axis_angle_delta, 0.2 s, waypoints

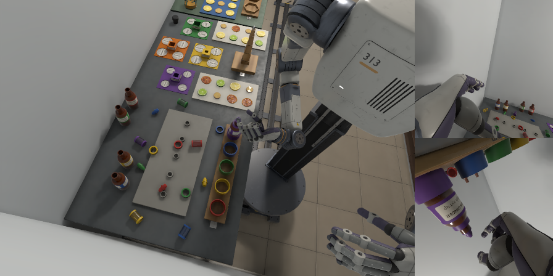R 228 -242 173, -2 -87 50, 100 -3 -1, 17, tips 7 25 123, 15 70 126, 7 43 66, -10 41 59, -22 40 53. L 425 113 414, -9 -85 -52, -85 34 -41, 96, tips 15 11 123, 21 -104 125, 4 -104 125, -13 -105 122, -28 -103 103. Base. Camera 662 -72 860, -37 -27 -89, -67 74 5

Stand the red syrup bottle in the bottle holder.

right position: 0.7 -1.6 2.0; rotation: 1.00 -0.05 0.00 7.1; gripper: 2.0; thumb: 0.7 -0.2 0.1; index: 0.0 0.2 0.0; middle: 0.0 0.0 0.5; ring: 0.0 0.0 0.3; little: 0.0 0.0 0.4
left position: 0.0 0.0 0.0; thumb: 0.0 0.0 0.0; index: 0.0 0.0 0.0; middle: 0.0 0.0 0.0; little: 0.0 0.0 0.0
base: 0.0 0.0 0.0
